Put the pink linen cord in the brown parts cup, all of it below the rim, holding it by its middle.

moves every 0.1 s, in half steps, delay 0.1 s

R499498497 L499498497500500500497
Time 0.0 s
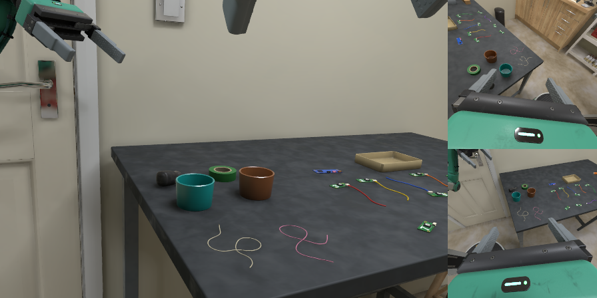C514 R514494311490554583597485521110e516525194 L449505411577553466460499408110e352551423

L504504498
L514514496500500500490
L531530494
L548550493500500500491
L560560491
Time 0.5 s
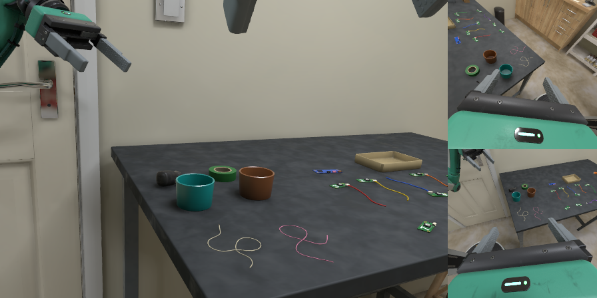C514 R514494311490554583597485521110e516525194 L454510411577553465460499408088e352552422

L568562490501500498490
L570558489
L571556488500498500490e514486520
L575552485500498500500
L576546483500500500490
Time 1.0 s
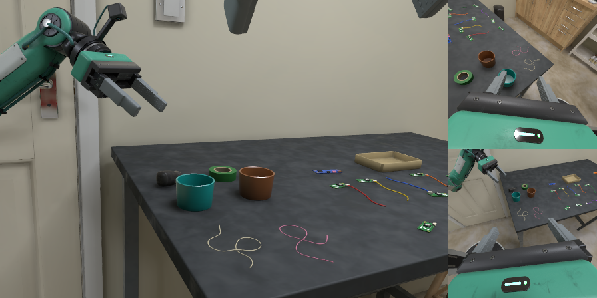C514 R514494311490554583597485521110e516525194 L473527408577553465460498408068e354552424

L580542481503500502500
L583540480505500507491
L573532481507502511500
L557522484508502514500
L547514485508500514500e561418555
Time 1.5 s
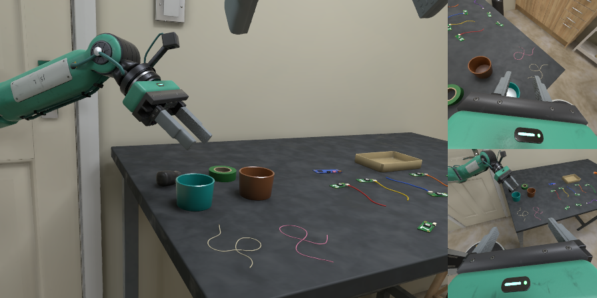C514 R514494311490555583597485521110e516525194 L494538404573560466459499409049e367541437

L542512487508500514490
L544514488509502517500e581492519
L547512485511502518500e602548494
L550510485511502518490e614568477
L556514481511504522500e626556472
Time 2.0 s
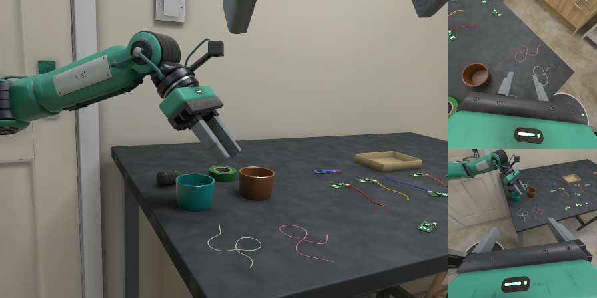C514 R514494311490555583597485521110e516525194 L507542401563572471458500409030e387534444

R497498498 L568522477515504527497e643532471
L575528473519504531500e648514466
L575534473521504532500
L567540478519504531500
L557544484517504530500
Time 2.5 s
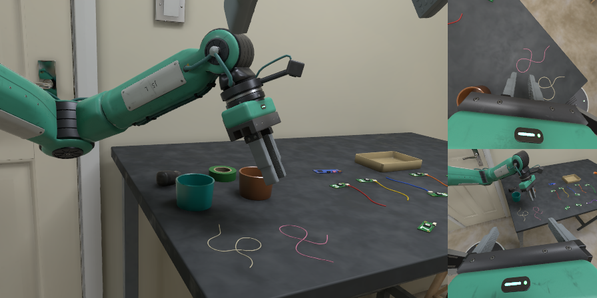C514 R514494311490554583597485521110e516525195 L526550395539590481454501411026e423542436

R497498498 L545542489517504530500
L532538493515504529500
L516528495516502528500
L505518498516502525500e549468486
L500508500511502518500e531468497
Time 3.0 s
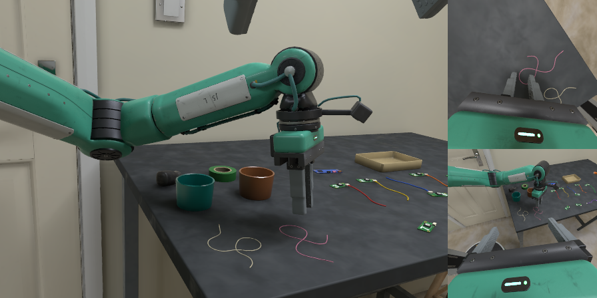C514 R514495311490554583597485521110e516525194 L536561393512599494451500413026e446539426

hold
hold
hold
hold
hold
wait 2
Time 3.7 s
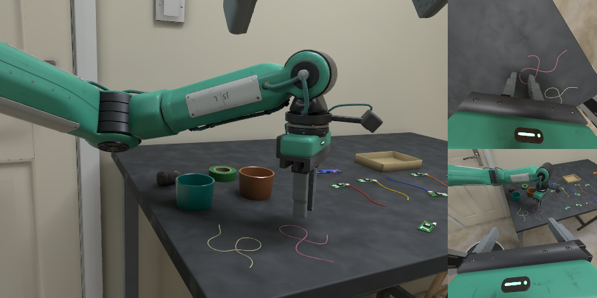C514 R514494311490554583597485521110e516525194 L536562394506600497451500413026e450535426

hold
L498502499e502494501
L497506501e499488506
L499506502e502488505
L499506502e502490505
L500508500
L499508502
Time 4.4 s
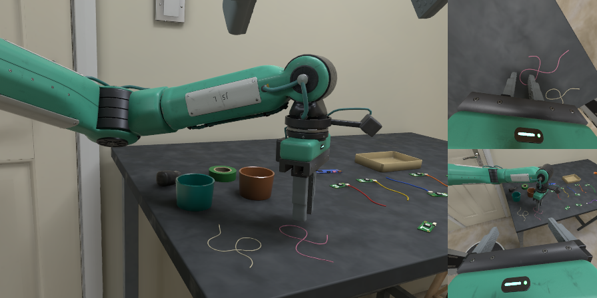C514 R514495311490554583597485521110e516525194 L536563394506600497451500413026e449533428

L499508502
L499506502
L500508500
L500508500
L498508499
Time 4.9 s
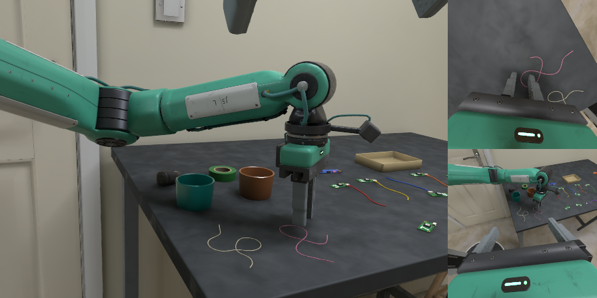C514 R514494311490554583597485521110e516525194 L536566394506600497451500413026e449533428

L498506499
L498506499
L498506499
L498506499
L498508499
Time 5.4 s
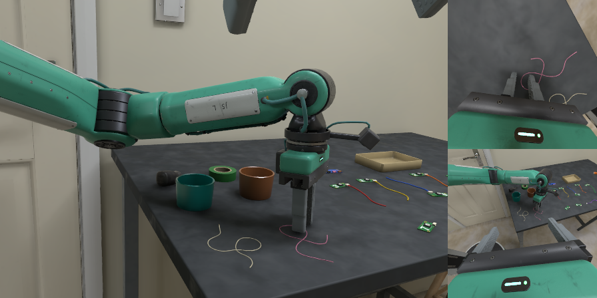C514 R514494311490554583597485521110e516525194 L536568394506600497451500413026e448534428

L498508499
L498498499
hold
hold
hold
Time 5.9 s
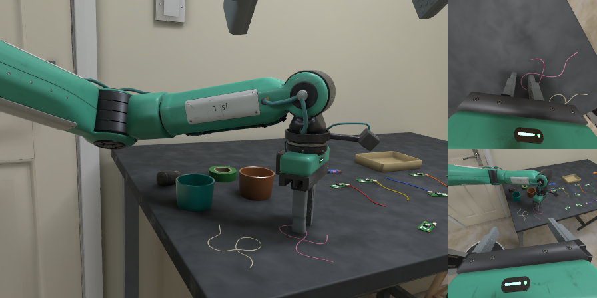C514 R514495311490554583597485521110e516525194 L536569394506600497451500413026e448534428

hold
hold
L498500499
L498502499500500500474
hold
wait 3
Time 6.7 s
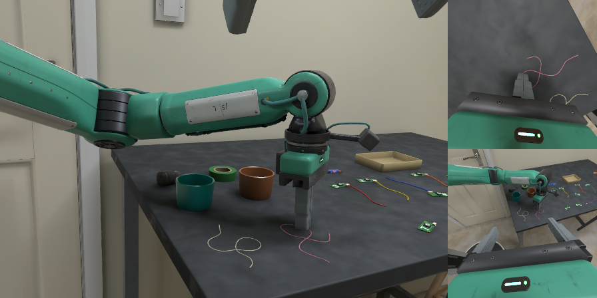C514 R514494311490554583597485521110e516525194 L537569395506600497451500413000e448534428

hold
L497492498498500499500
L498480499498500496500
L499456502494498490500
L501436503493496484500
L500420504490494481500
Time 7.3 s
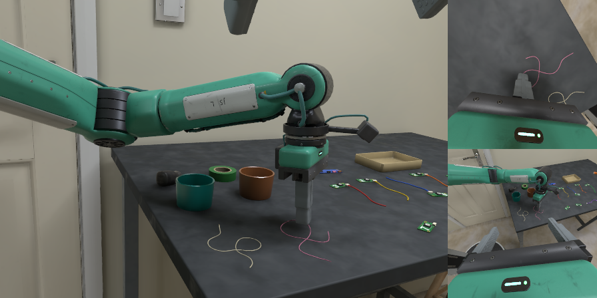C514 R514495311490554583597485521110e516525194 L537565394510599495451500413000e447533429

L501410503489494478500
L502406505488494477500
L502408505488496477500
L499408511489494478500
L494408515489494478500
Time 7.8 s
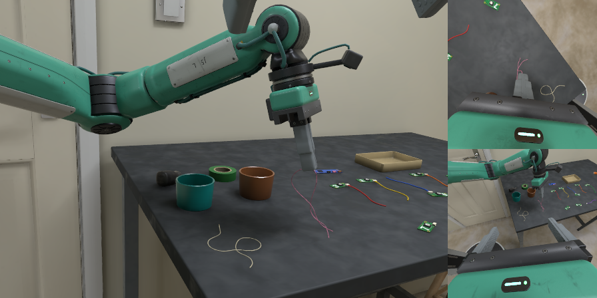C514 R514494311490554583597485521110e516525194 L537541396530594486456501410000e442528434

L489414528488494477500
L482424540488496477500e460496521
L476436555488494477500e447498525
L470450566489494478500
L466466573491496483500
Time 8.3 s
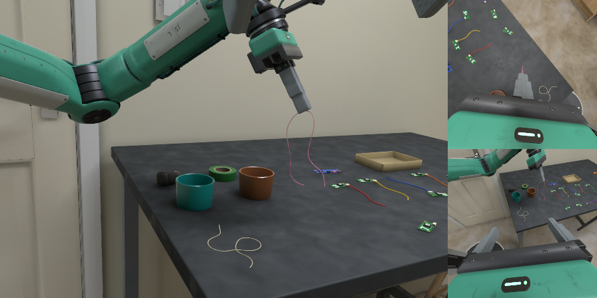C514 R514494311490554583597485521110e516525194 L534520405550584479461500408000e432524441

L462480575494498487500
L463492573
L464498567
L471500555
L476500542
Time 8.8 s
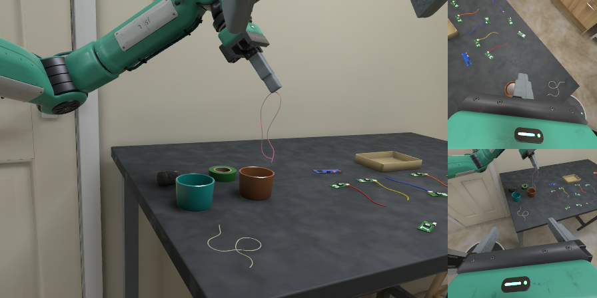C514 R514494311490554583597485521110e516525194 L524515425558578477463500407000e414522447

L483500525
L488498516
hold
L497498501
hold
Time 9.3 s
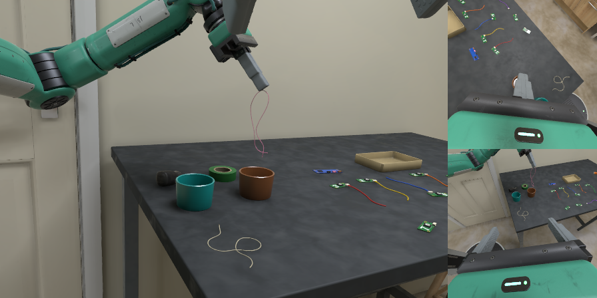C514 R514494311490554583597485521110e516525194 L520515432558578477463500407000e408520449

hold
hold
hold
hold
L498496495
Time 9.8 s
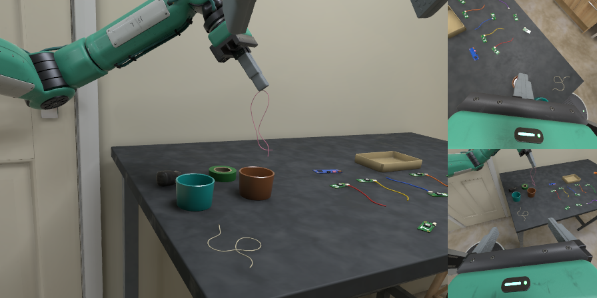C514 R514494311490554583597485521110e516525195 L520515432558578477463500407000e408520449

hold
hold
hold
hold
hold
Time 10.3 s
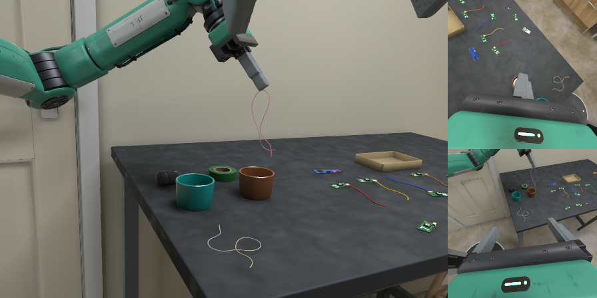C514 R514494311490554583597485521110e516525194 L520515432558578477463500407000e409520449

hold
hold
hold
hold
hold
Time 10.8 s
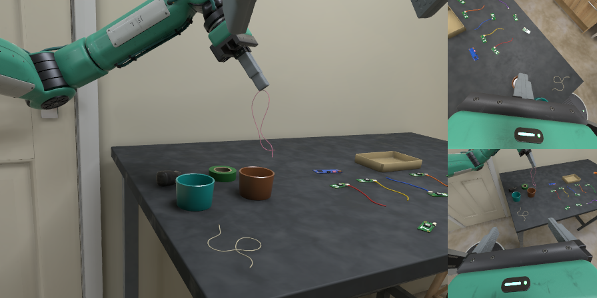C514 R514494311490554583597485521110e516525194 L520515432558578477463500407000e409520449

hold
hold
hold
hold
hold
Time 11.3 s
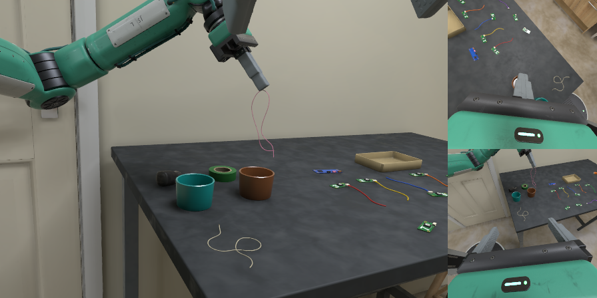C514 R514494311490554583597485521110e516525194 L520515432558578477463500407000e409520449

hold
hold
hold
hold
hold
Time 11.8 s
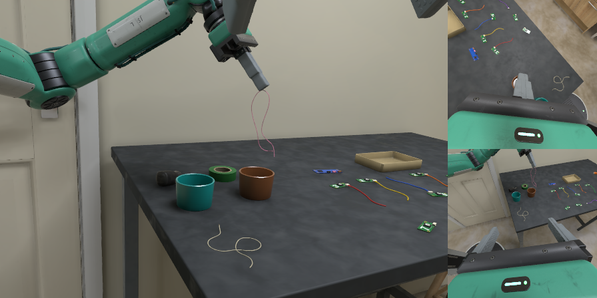C514 R514494311490554583597485521110e516525194 L520515432558578477463500407000e409520449

hold
hold
hold
hold
hold
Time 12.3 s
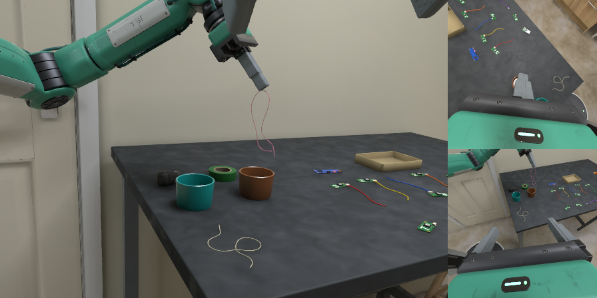C514 R514494311490554583597485521110e516525194 L520515432558578477463500407000e409520449

hold
hold
hold
hold
hold
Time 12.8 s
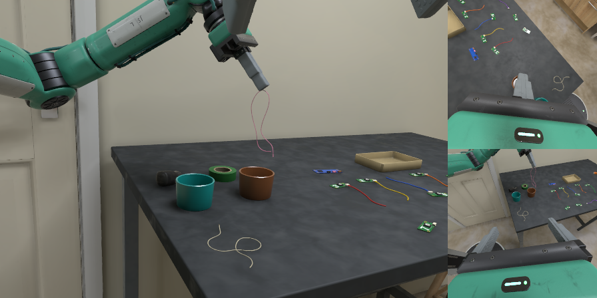C514 R514494311490554583597485521110e516525194 L520515432558578477463500407000e409520449

hold
hold
hold
hold
hold
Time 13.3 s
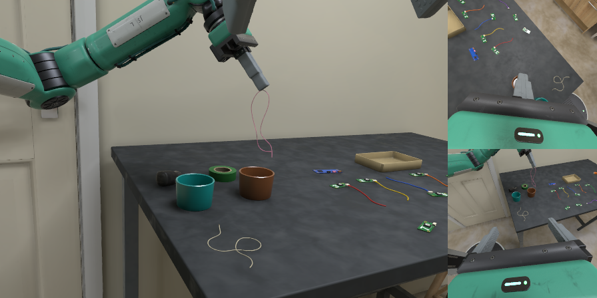C514 R514494311490554583597485521110e516525194 L520515432558578477463500407000e409520449

hold
hold
hold
hold
hold
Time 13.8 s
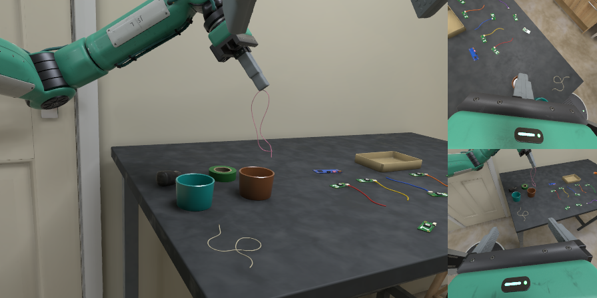C514 R514494311490554583597485521110e516525194 L520515432558578477463500407000e409520449

hold
hold
hold
hold
hold
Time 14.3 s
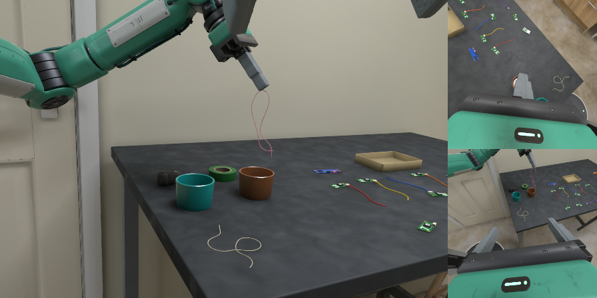C514 R514494311490554583597485521110e516525194 L520515432558578477463500407000e409520449

hold
L498500499502500505500
L498502499505500512500
L499504497508500518500
L500504496511500525500
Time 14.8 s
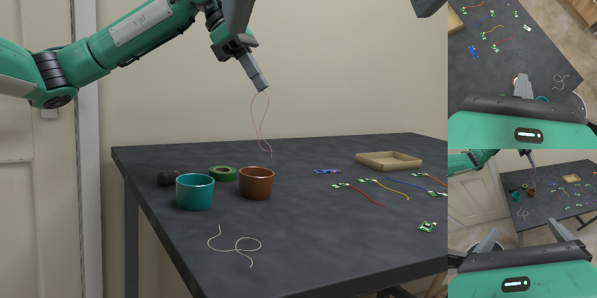C514 R514494311490554583597485521110e516525194 L520516432555581478463500407000e411520448

L499504497512500527500
L498506496512500527500
L497506498512500527500
L498504499513498526500
L499502497510500519500e531478494
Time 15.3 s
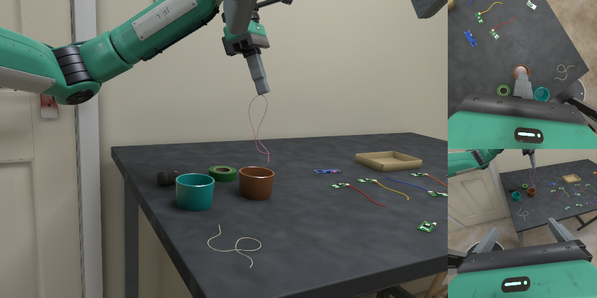C514 R514494311490554583597485521110e516525194 L520518432533593486463499407000e424516446

L497500498506500510500
L496498500502500504500
hold
hold
hold
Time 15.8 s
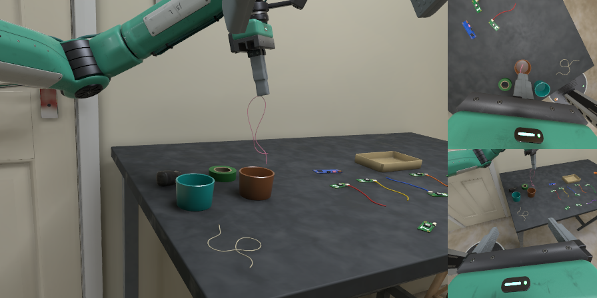C514 R514494311490554583597485521110e516525194 L520519432524597491463500407000e427513446

hold
hold
hold
hold
hold
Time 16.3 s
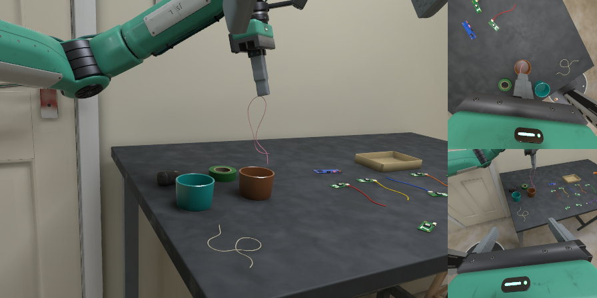C514 R514494311490554583597485521110e516525194 L520519432524597491463500407000e428513446

hold
hold
hold
hold
hold
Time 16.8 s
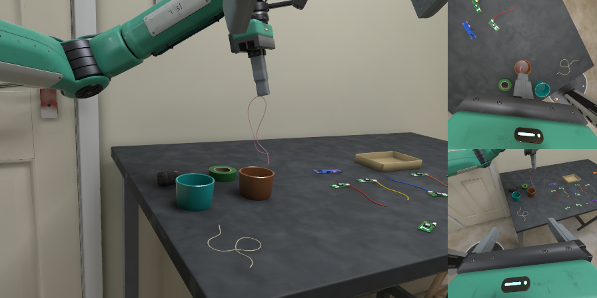C514 R514494311490554583597485521110e516525194 L520519432524597491463500407000e427513446

hold
hold
hold
hold
hold
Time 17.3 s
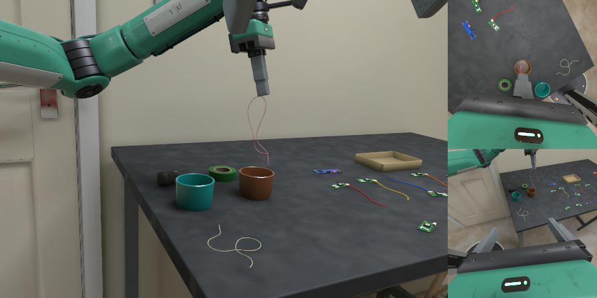C514 R514494311490554583597485521110e516525194 L520519432524597491463500407000e427513446

hold
hold
hold
hold
L497504494e499494502
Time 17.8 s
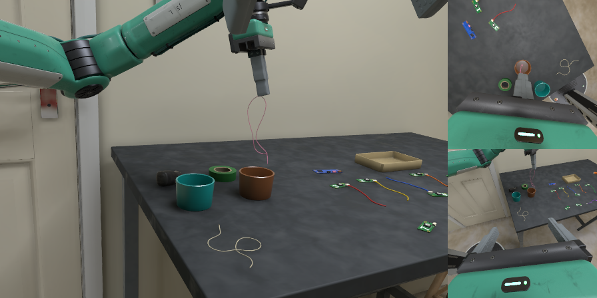C514 R514494311490554583597485521110e516525194 L520519432524597491463500407000e427513446

L494514490e490490506
L493532489e484492507
L494546487e481504505
L499554490
L501556494500500500500
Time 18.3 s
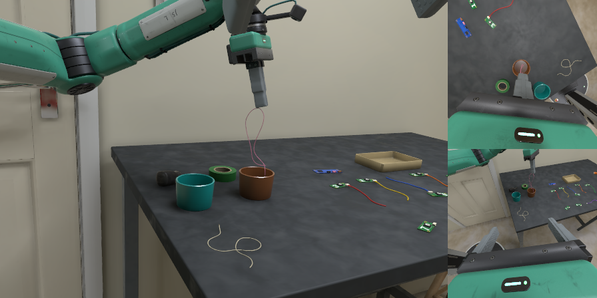C514 R514494311490554583597485521110e516525195 L520526430524597491463500407000e423512447

L505556491
L508554486
L508552486501500503500
L503554490
L497554494
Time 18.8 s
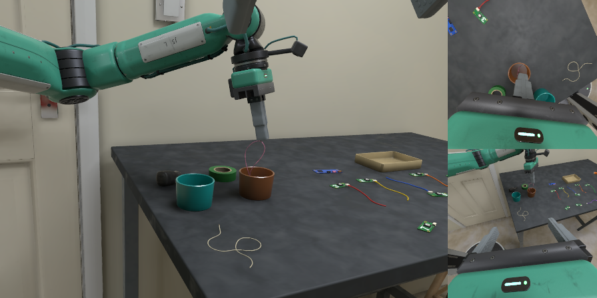C514 R514494311490554583597485521110e516525194 L521541428523597491463500407000e422517446

L491552495
L491538495
L491522495
L495508497
hold
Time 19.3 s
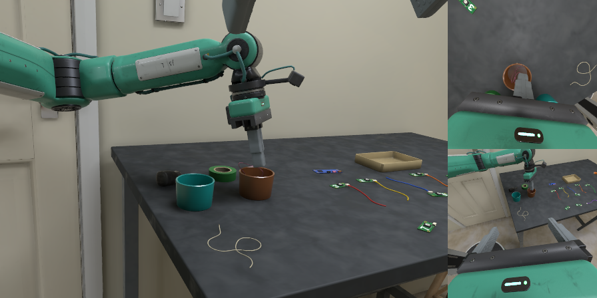C514 R514494311490554583597485521110e516525194 L520553427523597491463500407000e419521446

L499498497
hold
hold
hold
L501508498501486503500
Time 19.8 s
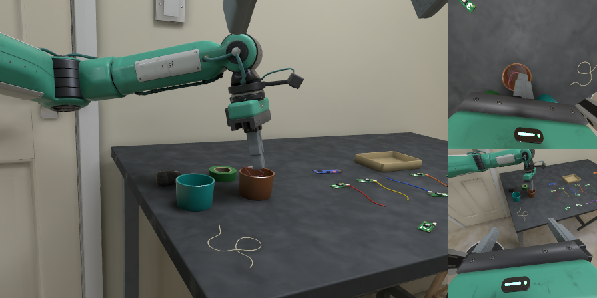C514 R514494311490554583597485521110e516525194 L520553427523597491463500407000e419521446

L504518500502474505500
L506530501503468506500
L505536503502468508500
L502538504501468507500
L501534507502468505500
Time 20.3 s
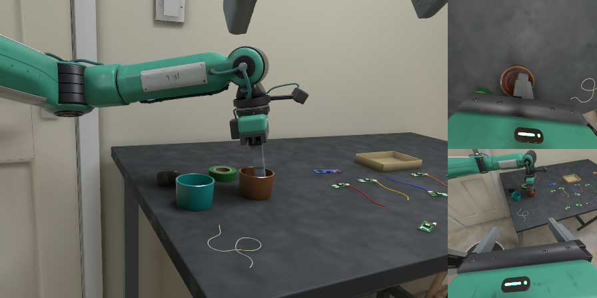C514 R514494311490554583597485521110e516525194 L522561427518598497487499401000e421523445

L499524506502470504500
L500512504502472501500
L499504502501482498500
hold
hold
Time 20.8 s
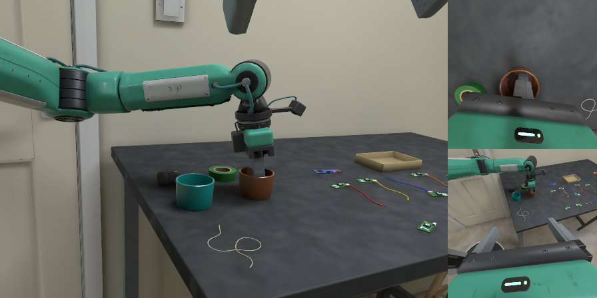C514 R514494311490554583597485521110e516525194 L522566429517599502510500400000e422526444

L499496497500500500500
L499498497500500500516
hold
hold
hold
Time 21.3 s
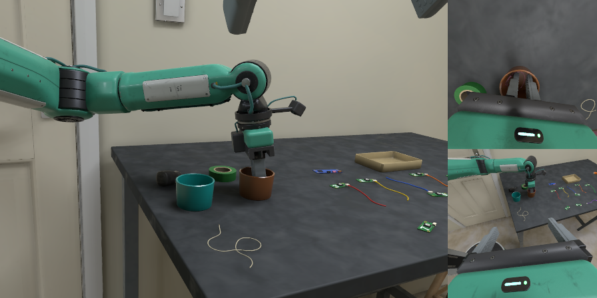C514 R514494311490554583597485521110e516525194 L522566429517599502510500400016e422526444

hold
hold
hold
hold
L498482499
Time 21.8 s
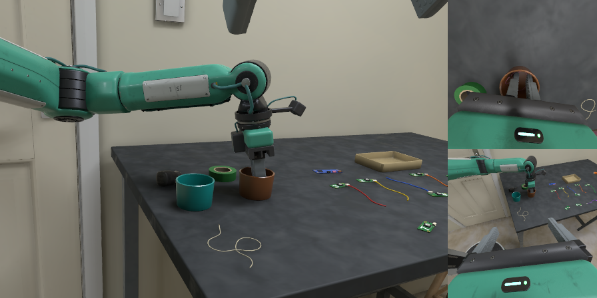C514 R514494311490554583597485521110e516525194 L522566429517599502510500400016e422526444

L498468499
L498460499
L498466499
L499478497
hold
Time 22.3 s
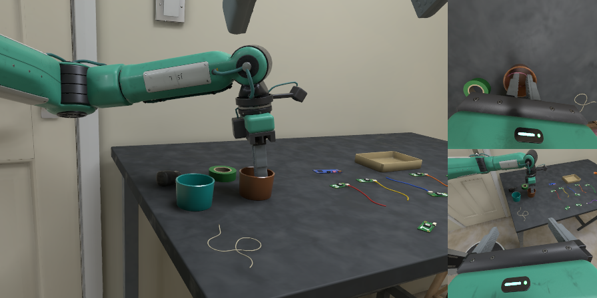C514 R514494311490554583597485521110e516525194 L522559429517598502510500400016e423524444

hold
L498498499
hold
hold
hold
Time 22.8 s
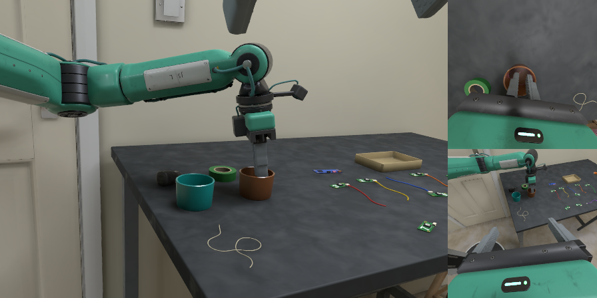C514 R514494311490554583597485521110e516525194 L522558429517599502510500400016e423523444

hold
L497492498
L496482500499500497500
L493468501501500489500
L490456501502500480536
L486444501501500473500
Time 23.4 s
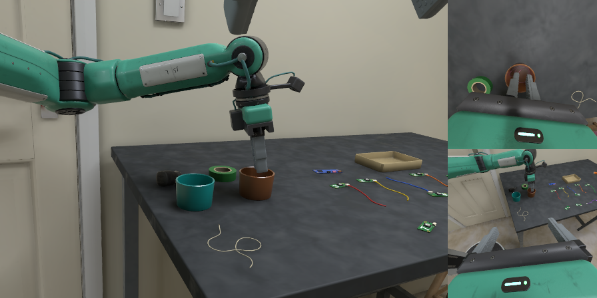C514 R514495311490554583597485521110e516525194 L521554429522597502510500400016e422522445

L480434498503500470540
L477432496503500467540
L476432498503500467540
L476434498502500469529
L477438496502500471500
